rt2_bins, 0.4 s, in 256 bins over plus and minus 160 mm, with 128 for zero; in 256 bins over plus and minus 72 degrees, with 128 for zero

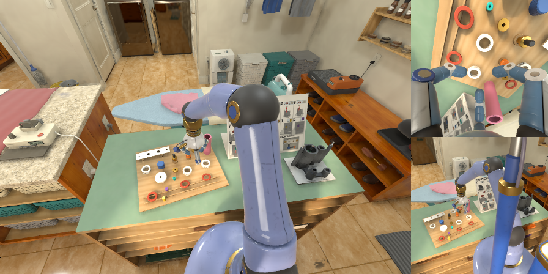R 525 119 106, -1 -1 -100, 99 10 -1, 50, tips 0 -33 134, 29 17 134, -29 17 134. Base. Camera 20 140 750, 69 -9 -72, -13 -99 0

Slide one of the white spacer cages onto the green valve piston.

0 137 218 114 128 129 132 165 128 128 128 128 128 128 128 128 128 128 128 128
